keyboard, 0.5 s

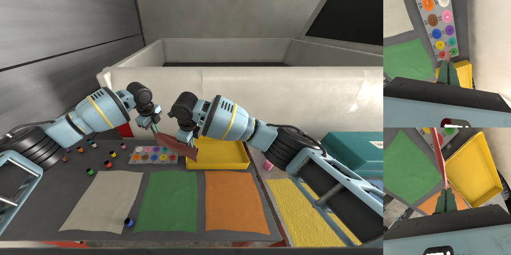R -4 411 378, 8 99 15, 44 -17 88, 2. L -174 408 466, 7 98 16, 44 -17 88, 2. Base. Head 0 40. Camera 635, 0 64 77, 100 0 0

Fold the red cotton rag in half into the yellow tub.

R> x1 L> x2 B 2 -3 0.0
